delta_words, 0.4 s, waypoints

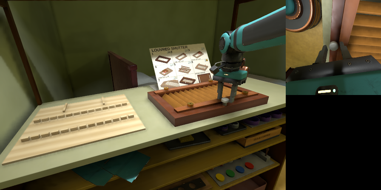R 336 271 592, 0 100 0, -59 0 81, 40. Base. Camera 346, -2 37 93, 100 7 0

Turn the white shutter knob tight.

R left 15 up 92 away 48 B500500500
